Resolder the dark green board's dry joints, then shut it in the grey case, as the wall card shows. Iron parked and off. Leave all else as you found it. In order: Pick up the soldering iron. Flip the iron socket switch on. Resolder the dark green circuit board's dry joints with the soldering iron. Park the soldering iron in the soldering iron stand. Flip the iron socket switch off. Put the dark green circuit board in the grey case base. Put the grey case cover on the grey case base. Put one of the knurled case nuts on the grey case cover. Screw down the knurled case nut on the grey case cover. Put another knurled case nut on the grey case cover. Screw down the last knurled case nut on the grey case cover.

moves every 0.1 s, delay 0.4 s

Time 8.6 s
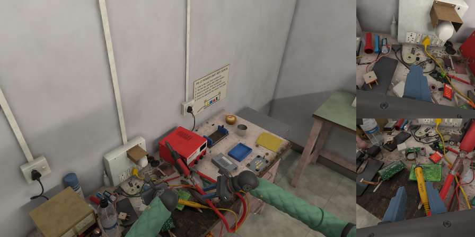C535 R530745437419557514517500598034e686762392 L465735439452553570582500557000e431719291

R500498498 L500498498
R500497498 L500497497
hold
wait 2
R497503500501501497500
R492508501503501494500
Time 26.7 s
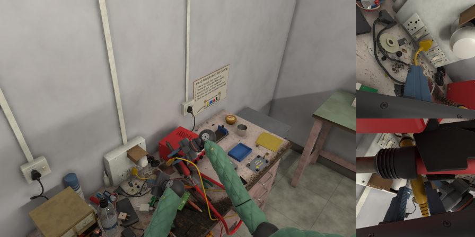C535 R492736482416552482548553431032e595757391 L464756462440549563537448577000e459744308

L504496443486517507500
L504496443486517507500
L504496442485517507500
L504496444486517506500
L504496449487516505500
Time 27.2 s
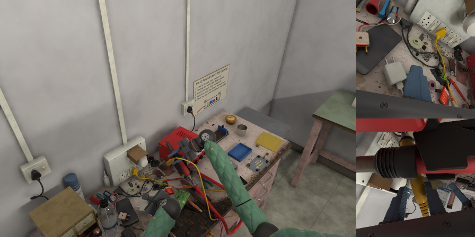C535 R492736482416552482548554431032e596757391 L466755433452558566565472571000e440736283

L503497456489513505500
L503498468492509504500
L502498479494506502500
L502499490
L501498497499501500500
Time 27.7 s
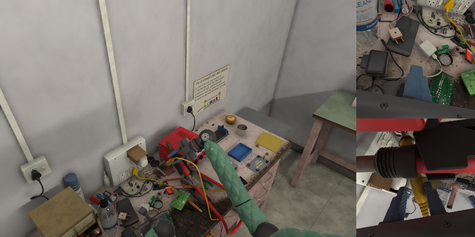C535 R492736481416552482548554431032e596757391 L467753408463568564583494555000e428724265

hold
hold
hold
hold
L502499500
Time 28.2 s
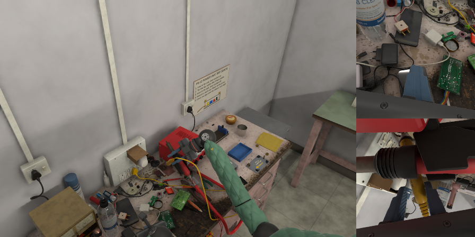C535 R492736482416552482548553431032e596757391 L468753400466571562587500549000e424718257

L502500500
hold
hold
hold
hold
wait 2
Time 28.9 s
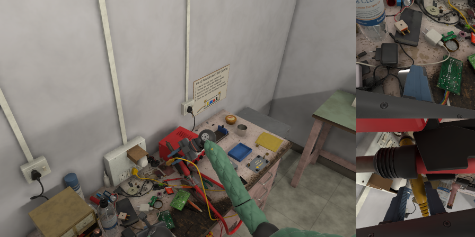C535 R492736482416552482548553431032e595757391 L468754400466571562587499549000e424719257

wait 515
R502498499500500500468
hold
hold
R501499500
R501499500
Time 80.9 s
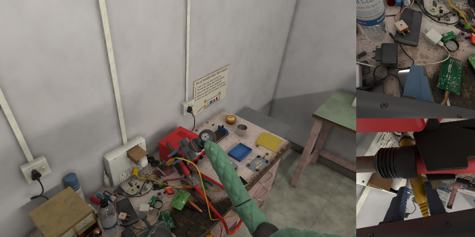C535 R492736482416552482548553431032e595757391 L468754400466571562587499549000e424719257

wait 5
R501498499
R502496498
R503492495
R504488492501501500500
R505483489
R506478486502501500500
